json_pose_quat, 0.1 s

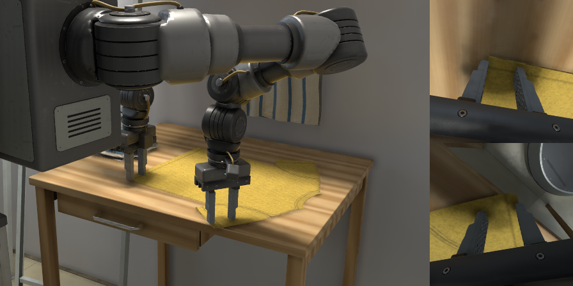R 369 -236 19, 0 0 -100, -86 51 0, 39. L 448 83 19, 0 0 -100, 100 0 0, 35. Base. Camera -522 -806 524, 79 53 -31, 56 -83 3
{"right": {"position": [0.369, -0.236, 0.019], "rotation": [0.001, 0.494, -0.869, 0.000], "gripper": 0.039}, "left": {"position": [0.448, 0.083, 0.019], "rotation": [0.002, -0.707, -0.707, -0.001], "gripper": 0.035}, "base": [0.000, 0.000, 0.000]}

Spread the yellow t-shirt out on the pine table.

{"right": {"position": [0.369, -0.235, 0.012]}, "left": {"position": [0.449, 0.083, 0.012], "rotation": [0.001, -0.707, -0.707, -0.001]}}
